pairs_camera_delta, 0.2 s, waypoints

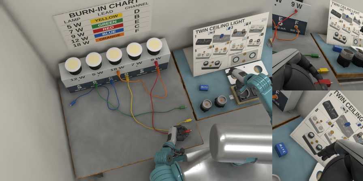R 500 -36 1392, 3 43 90, -27 -87 42, 96, tips 15 -12 123, 21 106 124, 4 106 125. L 262 218 1426, 80 -3 59, 31 88 -37, 1, tips 16 -35 123, 16 -59 124, 7 -45 63. Base. Camera 1445, -1 -36 -93

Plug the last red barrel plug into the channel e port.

R: position x=+0 y=+0 z=+0 | L: position x=-19 y=-30 z=-9 rotation rx=-2.6 ry=+0.7 rz=-9.3 grip=-1 thumb thumb_x=+0 thumb_y=-6 thumb_z=-1 index index_x=+1 index_y=+6 index_z=-2 middle middle_x=+0 middle_y=+0 middle_z=+0 | base forward=+0 left=+0 turn_left=+0.0
